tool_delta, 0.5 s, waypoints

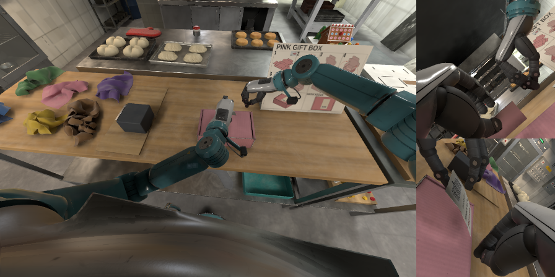R 162 405 438, -16 98 7, -89 -18 41, 0, tips 8 46 119, 18 44 123, 1 51 126. L 69 377 374, 14 71 69, -14 71 -69, 19, tips 15 -30 124, 21 -63 125, 4 -63 125. Base. Camera 542, 0 83 55, 100 0 0

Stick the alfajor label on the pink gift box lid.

R507523520500500500500t501495501i505506503m502499500 L529512526501500500499t500499500i500500500m501500500 B500500500
